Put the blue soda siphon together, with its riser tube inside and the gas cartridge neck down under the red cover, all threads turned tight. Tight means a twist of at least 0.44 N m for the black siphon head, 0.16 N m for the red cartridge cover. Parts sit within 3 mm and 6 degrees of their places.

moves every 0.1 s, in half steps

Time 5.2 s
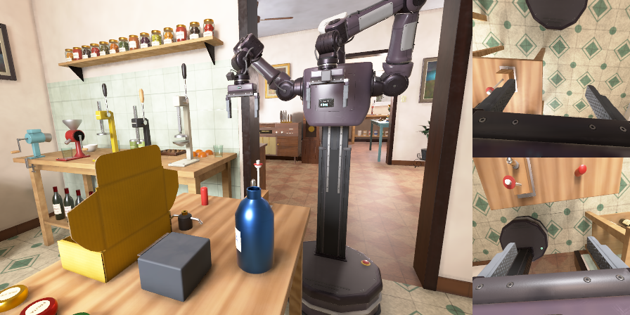C511 R506505500500600500410500543110e513422575 L581498472500600500591500458110e658404489

R502498502 L502498502
R502492502 L504494501
R504478501e501480496 L504480501e498482498
R504464501e499464496 L502464502e495466497
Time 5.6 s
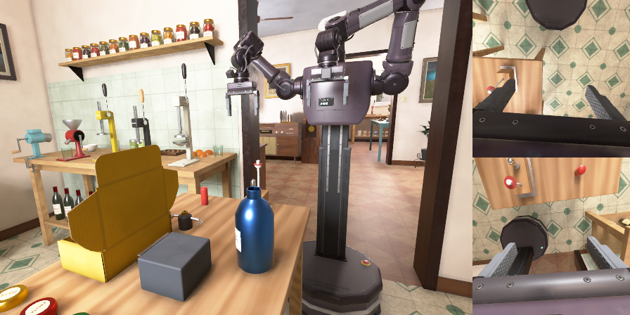C511 R506502500500600500410500543110e513420575 L581495472500600500591500458110e658403489

R504460501e497458495 L502460502e495460497
R502466502e497464495 L504468501e493464497
R502480502e497478495 L504480501e495478497
R502494502
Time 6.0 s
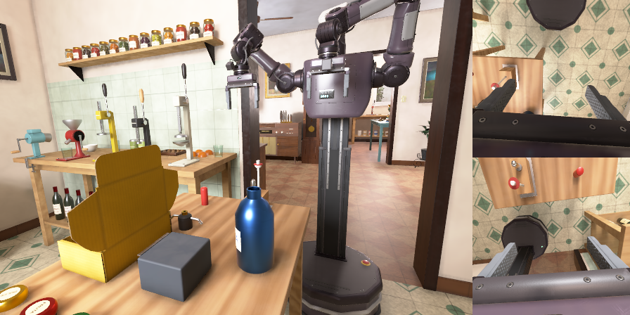C511 R506496500500600500410500543110e513412575 L581489472500600500591500458110e658395489

hold
hold
hold
L502498502
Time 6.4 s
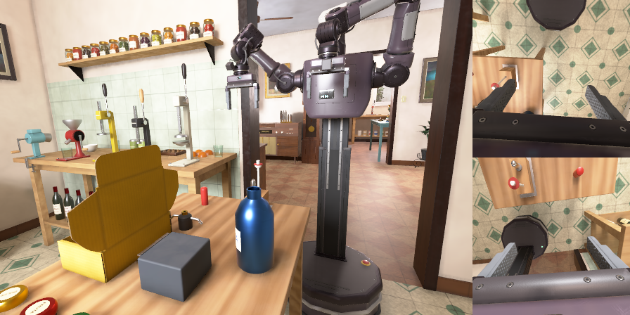C511 R506496500500600500410500543110e513412575 L581489472500600500591500458110e658395489

B501502498
B505507492
B510515485
B516523478
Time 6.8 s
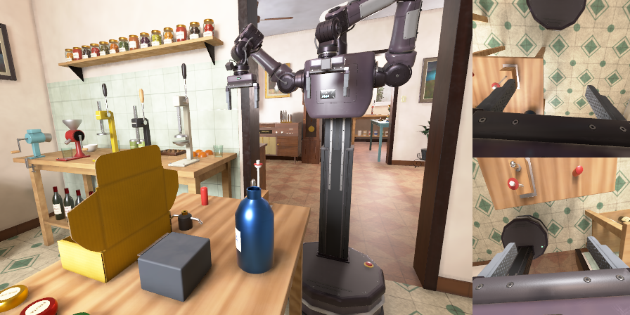C511 R506496500501600500411501546110e515412574 L580489470501600500589499455110e658395485

B520530471
B525535464
B529540459
B532545454
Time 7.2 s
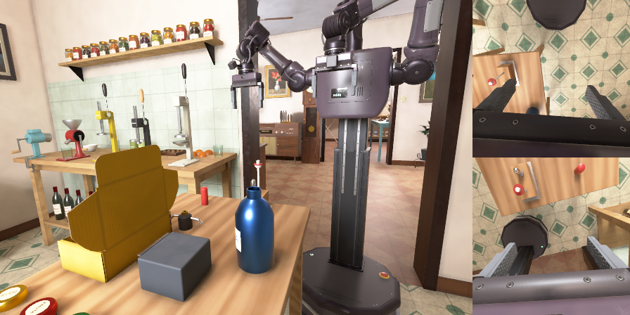C511 R511496495500600500417500555110e527412569 L581489457500600500583500445110e660395465

B534548450
B537551447
B539553445
B540554444
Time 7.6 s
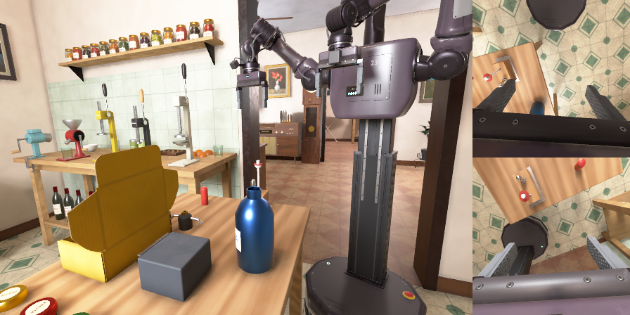C511 R515496490500600500427500569110e543412560 L578489440500600500573500431110e657395436

B540554444
B539554444
B538552446
B536549449
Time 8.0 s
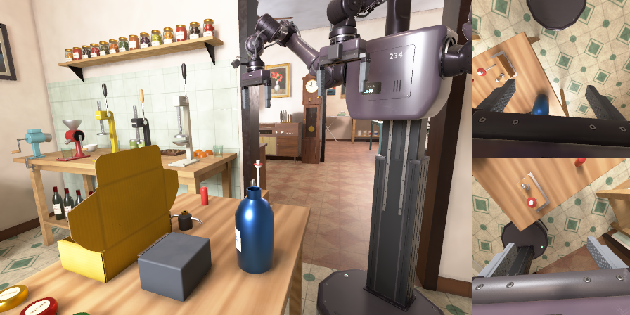C511 R519496483500600500440500580110e559413547 L572489423500600500560500420110e649395405

B533545453
B529541457
B525536463
B521531469
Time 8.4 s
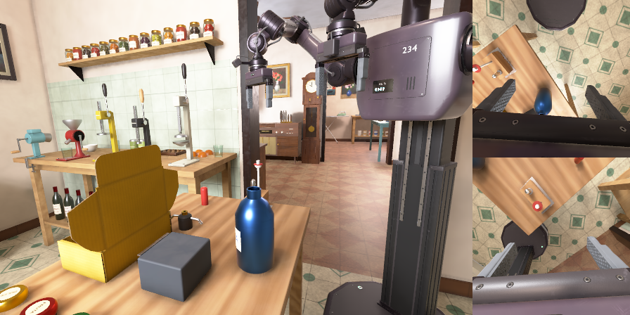C511 R520496478500600500450500586110e569413536 L566490412500600500550500414110e639395383

B517524475
B512517482
B507510490
hold
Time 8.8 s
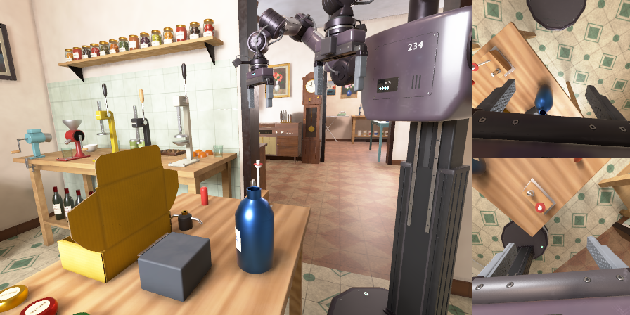C511 R521496475500600500455500589110e573413531 L563490407500600500545500411110e634395373

hold
R484512520486478501460 B500500500
R466530532471454500460
R460554531460434505460
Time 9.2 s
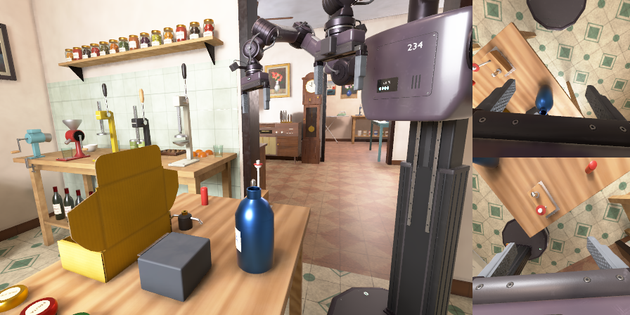C511 R516501481502599485435513575110e573418537 L563489408500600500545500411110e634395373

R468574521452420513500
R490590500447418522500e507602570
R511600477447422530460e510598557
R523600456448430534460e504582536
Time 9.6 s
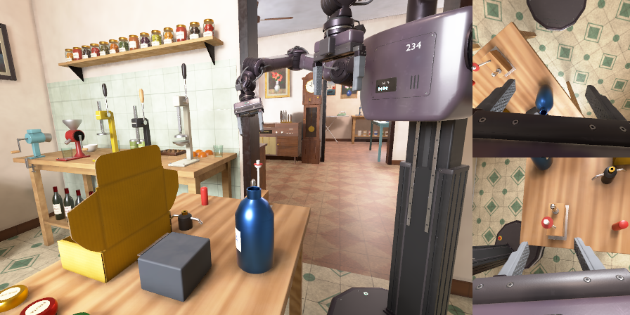C511 R514522479506585448403517516070e575439551 L562489408500600500545500411110e634395373

R523594448454442535470
R518576453469462527500
R512552463481480516500
R508524480492490508500
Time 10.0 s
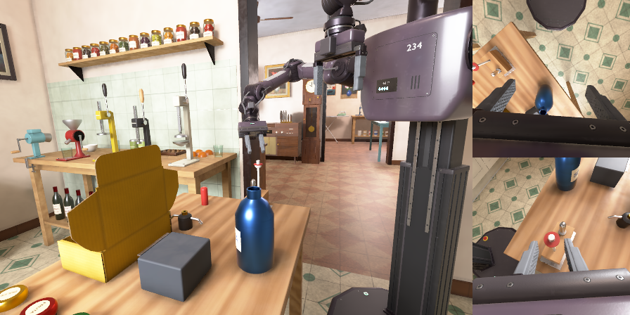C511 R517537469509573433401501488040e572452554 L562489407500600500545500411110e634395373

R503504495
hold
hold
hold
hold
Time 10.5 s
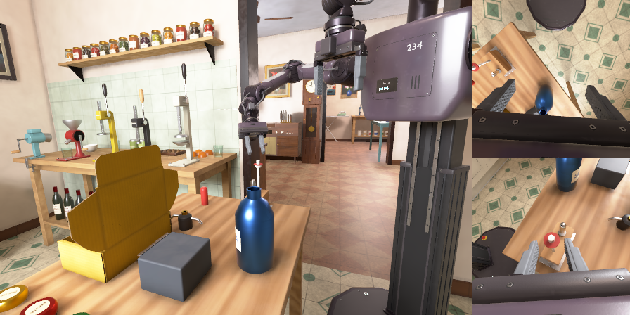C511 R517537469508574433401500488040e572453554 L563489408500600500545500411110e634395373

hold
hold
R508496498
hold
hold
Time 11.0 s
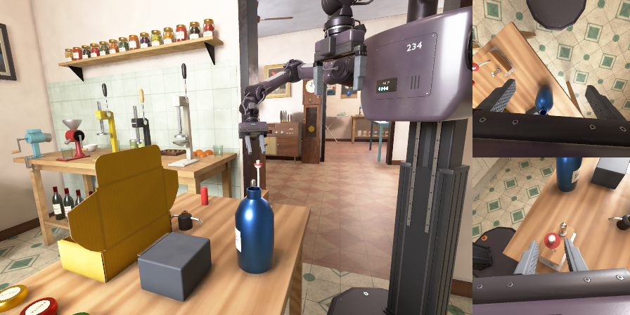C511 R517537469508574433401500488040e572453554 L563489408500600500545500411110e634395373

hold
hold
R505516485
R506534470
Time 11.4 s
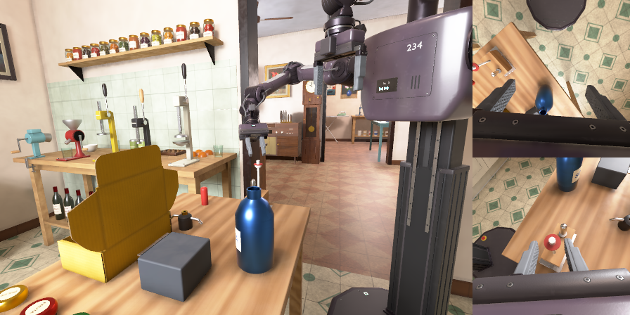C511 R517540467508574433401500488040e571455554 L563489408500600500545500411110e634395373

R505534468
R505524476500500500460
R507512486
hold
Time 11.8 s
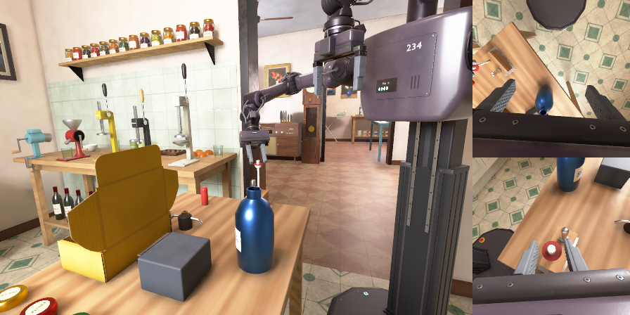C511 R518545462509573433401500488040e569467554 L562489408500600500545500411110e634395373

hold
hold
hold
hold
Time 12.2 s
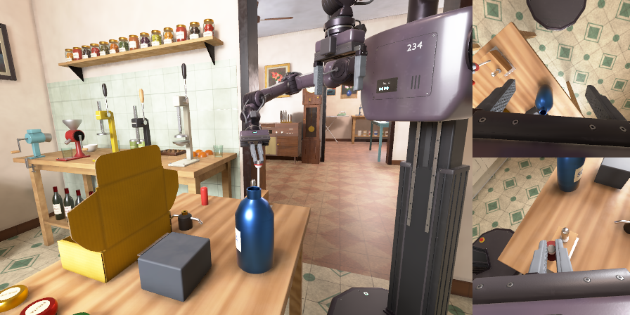C511 R518544462508573433401500488012e569467554 L563489408500600500545500411110e634395373

hold
R502494500
R502472500
R504444499 L500502498500498502500
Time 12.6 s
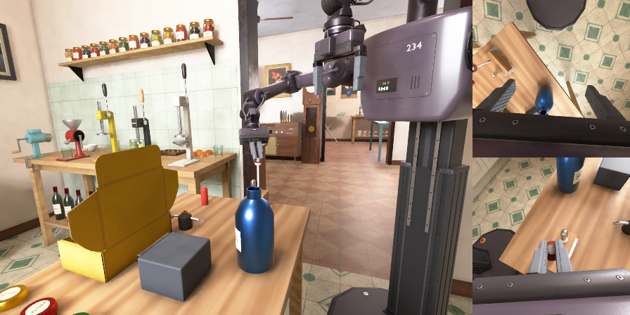C511 R517540462509573433401501488011e569466554 L562490408500600500545500411110e634395373

R506424501 L484518491508484510500
R507418494500502502500 L464538485516466519500
R512434469500510500500 L442556478526450525500
R518454441500518500500 L427568473535438529500
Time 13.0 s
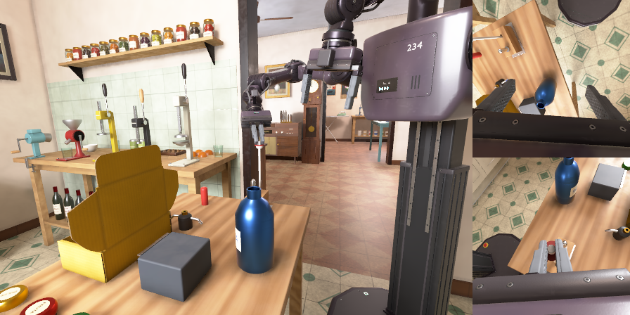C511 R519525458504574433400500494011e572453554 L552499404483598512568520429110e629400363

R524472413500528500500 L420572472541434530500
R527482400500534500500 L423572474547436527500e463590397
R521480399498536500500e453654461 L431570474550442524500e471608394
R512474403500534500500e438640430 L436568471552446521500e484624399
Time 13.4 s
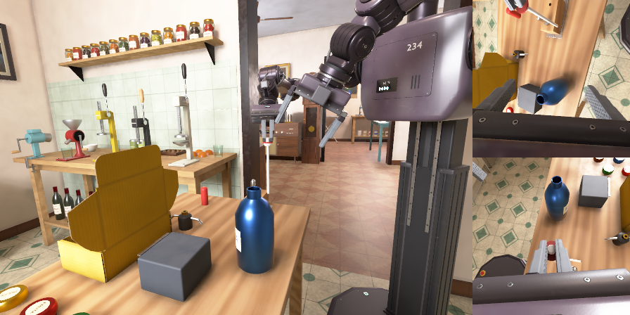C511 R523520436487573433402501519011e566475551 L535516399456584531583551480110e622419340

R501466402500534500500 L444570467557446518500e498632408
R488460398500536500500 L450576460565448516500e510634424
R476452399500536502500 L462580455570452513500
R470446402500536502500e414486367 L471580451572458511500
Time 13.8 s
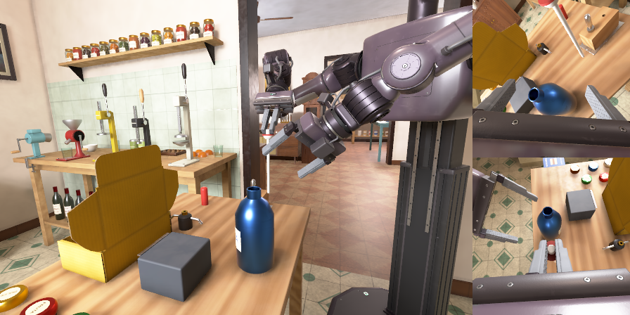C511 R520513417472574438409500542011e548493525 L525531391436563544577556532110e624448323

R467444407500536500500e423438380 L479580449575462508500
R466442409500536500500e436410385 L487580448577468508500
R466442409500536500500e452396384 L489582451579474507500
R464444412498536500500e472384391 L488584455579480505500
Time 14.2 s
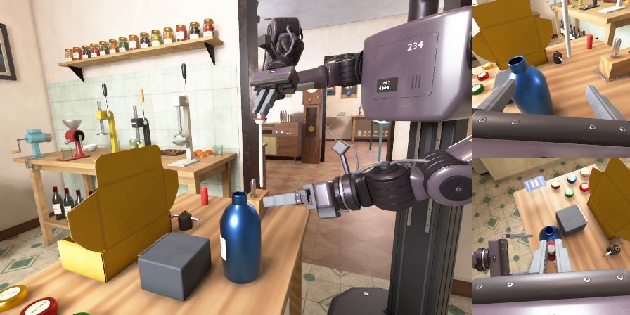C511 R511500393455574451426500568011e534475498 L521552379420526554559520578110e629478320

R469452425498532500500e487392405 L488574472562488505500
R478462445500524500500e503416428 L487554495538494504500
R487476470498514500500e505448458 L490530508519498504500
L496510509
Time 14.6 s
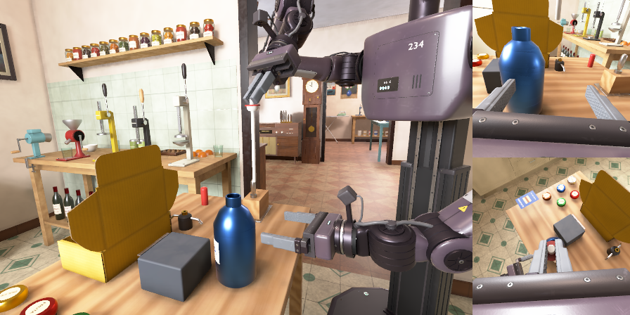C511 R506494382447574458438500578011e533456483 L518562377418509556556500583110e627499329

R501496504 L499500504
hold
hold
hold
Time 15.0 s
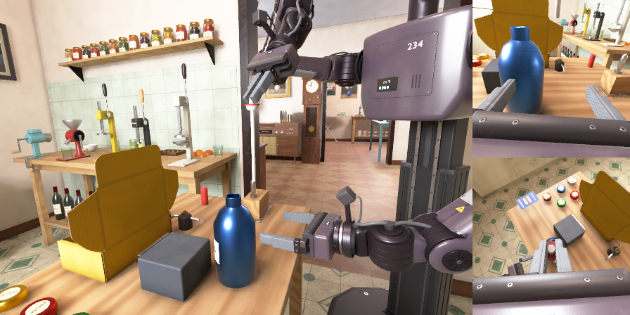C511 R506493382447574458438501578011e533456483 L518563377417509556556500583110e627500330

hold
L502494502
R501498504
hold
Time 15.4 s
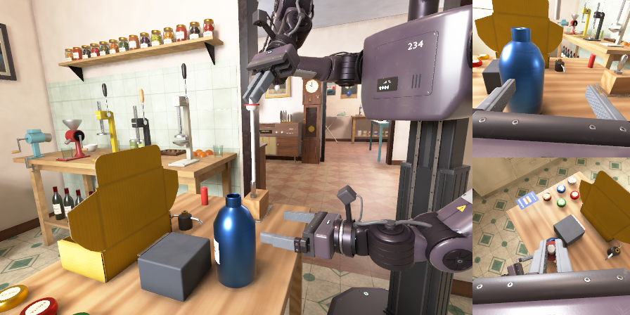C511 R506493382447574458438501578011e533456483 L518562377417509556556500583110e627499329

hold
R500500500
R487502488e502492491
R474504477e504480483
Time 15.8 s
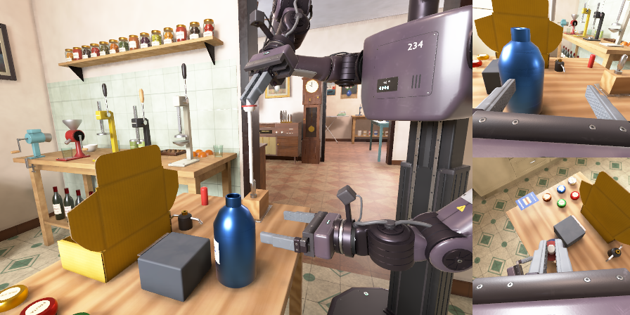C511 R505494381447574458438501578011e533455482 L518562377417509556556501583110e627499329

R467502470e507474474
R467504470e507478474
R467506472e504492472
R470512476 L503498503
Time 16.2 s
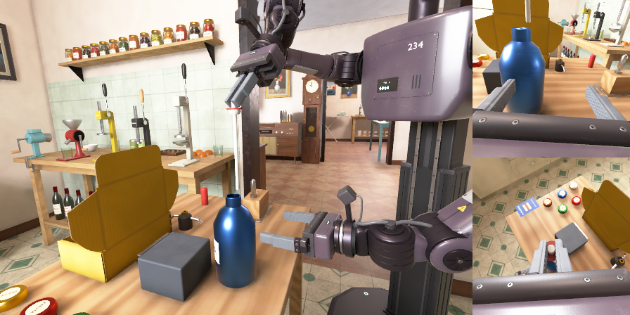C511 R496495373447574458438500578011e534451477 L518562377417509556556500583110e627499329

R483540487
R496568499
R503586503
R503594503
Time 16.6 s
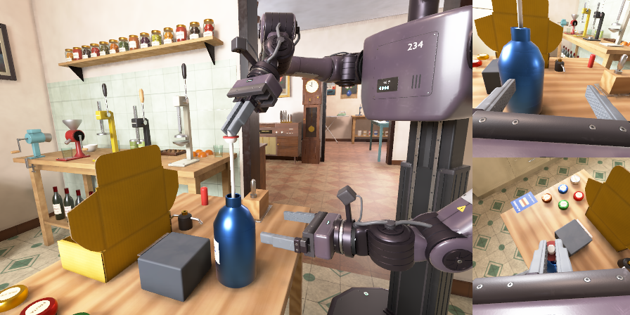C511 R494509372447574458438500578011e534458476 L518562377417509556556500583110e627499329

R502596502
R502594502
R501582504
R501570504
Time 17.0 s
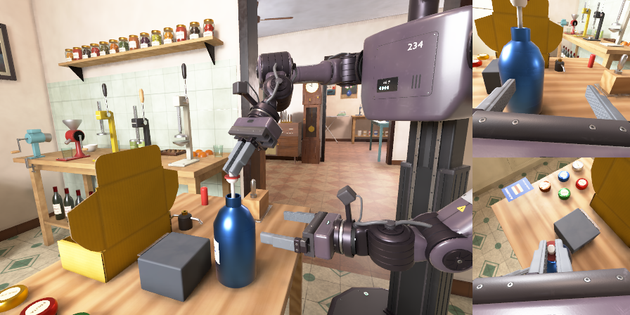C511 R494532372447574458438500578011e533469477 L518562377417509556556500583110e627499329

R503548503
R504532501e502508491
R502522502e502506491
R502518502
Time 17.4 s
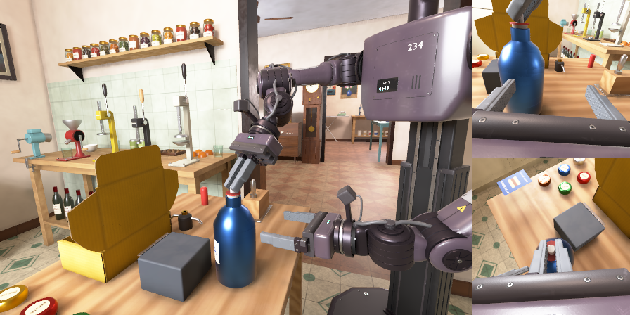C511 R494539372447574458438500578011e534472476 L518562377417509556556501583110e627499329

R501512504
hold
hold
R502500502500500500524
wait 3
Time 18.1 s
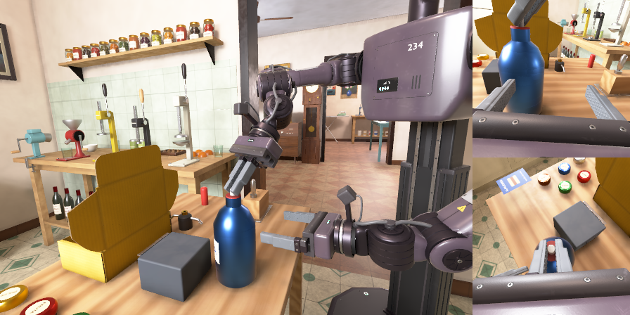C511 R494540372447574457438501578011e534473477 L518562377417509556556500583110e627499329

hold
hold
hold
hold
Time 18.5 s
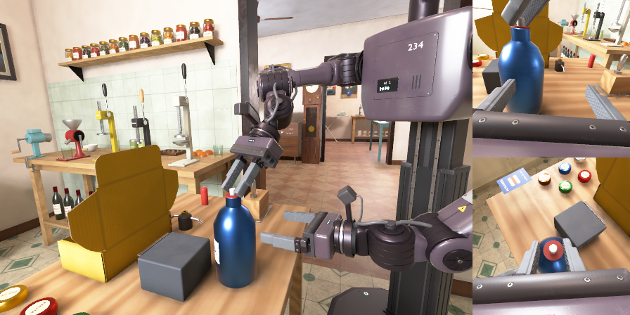C511 R495540372447574457438501578035e534473476 L518562377417509556556500583110e627499329

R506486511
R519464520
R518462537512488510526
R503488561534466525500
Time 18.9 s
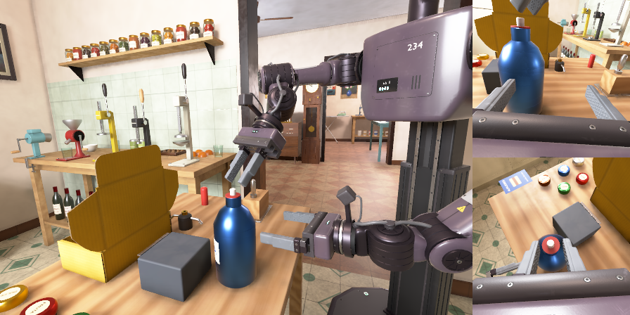C511 R497535376447574459435495576035e533470481 L518562377417509556556500583110e627499329

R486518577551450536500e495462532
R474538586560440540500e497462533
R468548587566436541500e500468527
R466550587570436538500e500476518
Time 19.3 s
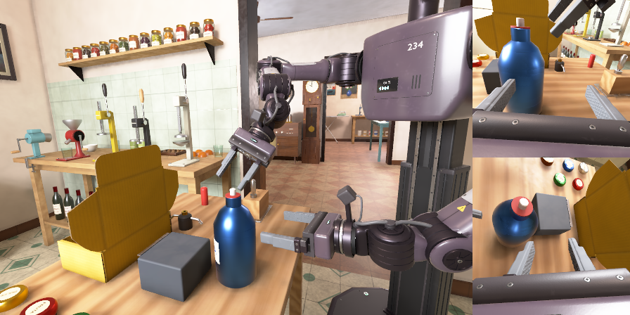C511 R492543394441574467419449529059e532462488 L518562377417509556556500583110e627499329

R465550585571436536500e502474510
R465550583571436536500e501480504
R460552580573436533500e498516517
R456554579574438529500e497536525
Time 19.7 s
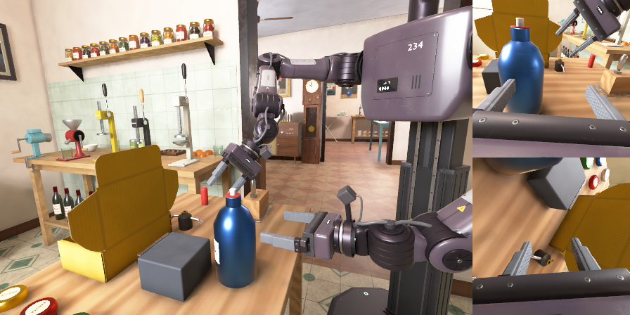C511 R483554412435572477440432457061e532460493 L518562377417509556556500583110e627499329

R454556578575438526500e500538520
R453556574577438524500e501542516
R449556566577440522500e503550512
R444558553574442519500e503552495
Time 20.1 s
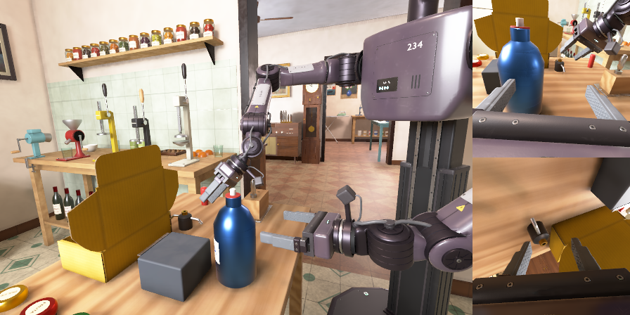C511 R473566427431571486477460411061e533469497 L518562377417509556556501583110e627499329

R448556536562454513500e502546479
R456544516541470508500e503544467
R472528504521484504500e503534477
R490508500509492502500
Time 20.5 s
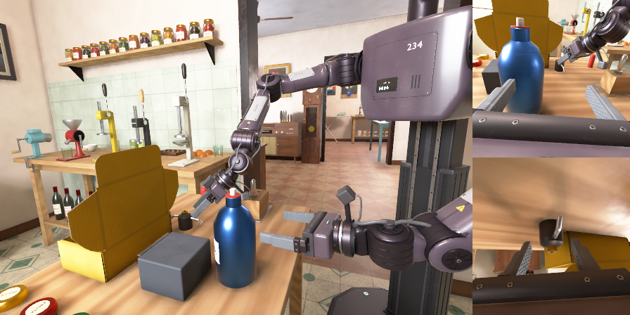C511 R461578434428569493509499400061e533477493 L518562377417509556556500583110e627499329

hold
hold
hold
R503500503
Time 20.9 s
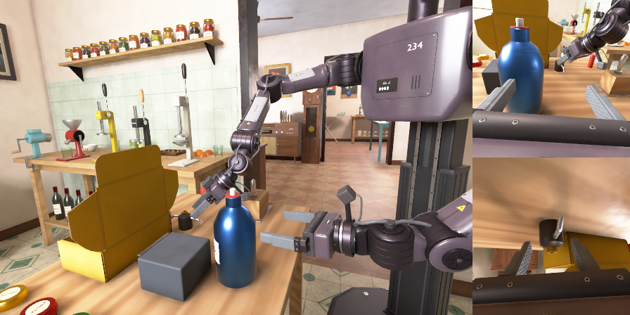C511 R461578434428569493510500401061e533477493 L518562377417509556556501583110e627499329

R506500507 B502501500
R506500511 B504503501
R507498515 B506504501
R512498518500502500500 B508505501
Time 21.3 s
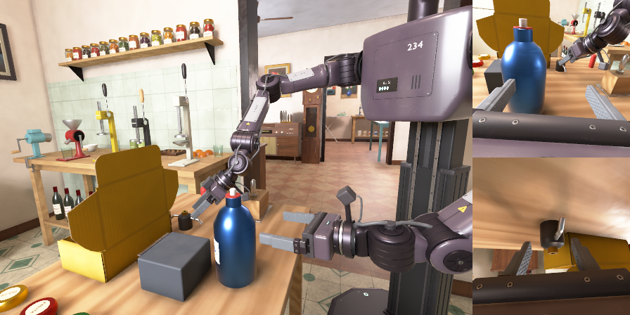C511 R461578434428569492510500401061e533477493 L517562376417509555556501583110e626499328

R513496522 B510507501
R514498526 B511508501
R516498527 B512508501
R517498529 B512507502
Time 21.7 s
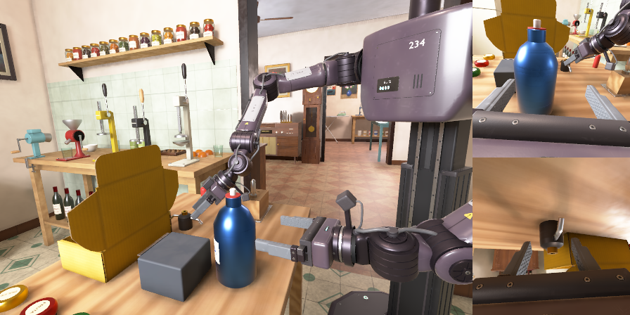C511 R461578434428569493510500400061e530476493 L514562370417509555556500583110e624499322

R515498530 B512508502
R517498529 B512508502
R516498527500502500500 B512508501
R514498526 B511507501
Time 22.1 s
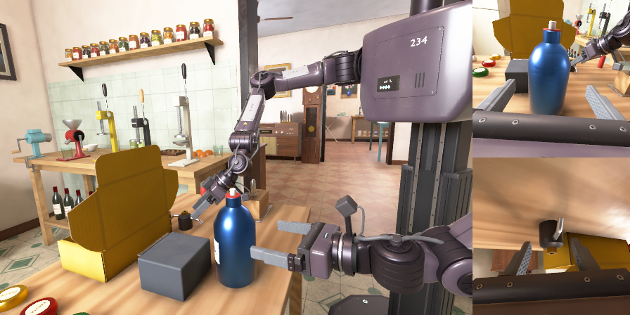C511 R461578434428569493510500400061e527474493 L512562364417509555555501583110e621499317

R511498524 B509506501
R511496520 B508505501
R510498516 B506504501
R508500510 B504503501
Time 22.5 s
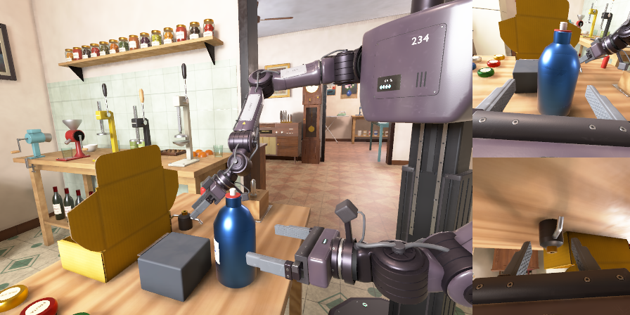C511 R461578434428569493510500400061e526473492 L510562359417509555555501584110e620499313

hold
R503496503
hold
hold
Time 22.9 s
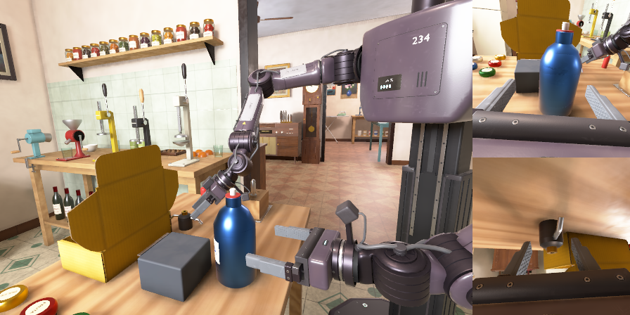C511 R461578434428569493510500401061e526473493 L510562359417509554555501584110e620499312

hold
hold
R487512497e500520490
R472526496e500536484
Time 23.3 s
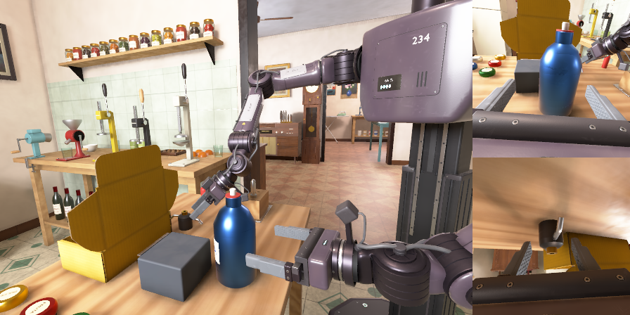C511 R460579433428569493510500401061e526474492 L510562359417509554555501584110e619499312

R469530499e502542483
R471526498e502536483
R479520498e502530481
R485514499500500502460e500518480
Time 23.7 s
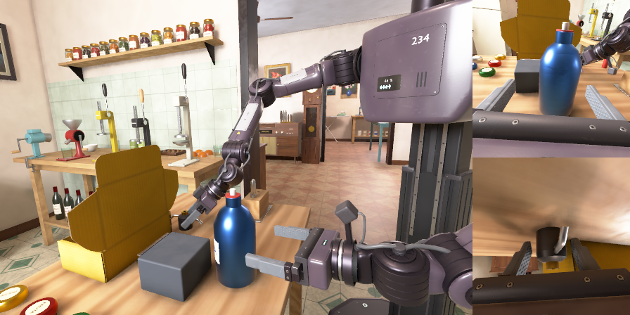C511 R453585433428569493510500401061e526482489 L509562359417509554555501584110e619499312

R492506500500500502460
R500500498500500500460
hold
hold
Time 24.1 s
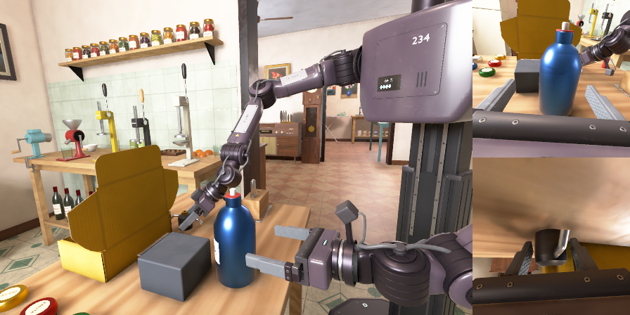C511 R452587433428569493510500400051e526483488 L510562359417509554555501584110e619499312

R502498502500500500460
R500498502500500500490
R500498502500500500490
R506494501500500500490 L501498504
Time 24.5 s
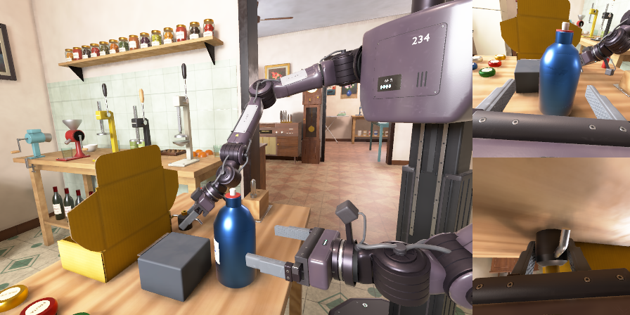C511 R452587433428569493510500400045e526483488 L510562359417509554555501584110e619499312

R523480501 L493498522500508500500
R540464504 L483498543500514500500
R559456506 L471510543500510500500
R569452505500498502500 L463522539500506500500
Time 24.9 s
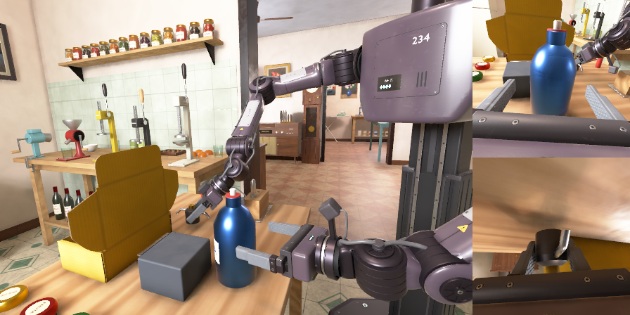C511 R460581434428569493510500400044e527478495 L505563366421509560560500580110e614502317

R576446500500484500500e519474559 L461518535
R580436493500468500500e531470577 L460506533
R581426484500456500500e547478592 L462500533
R581420476500450500500e551476583 L469500527
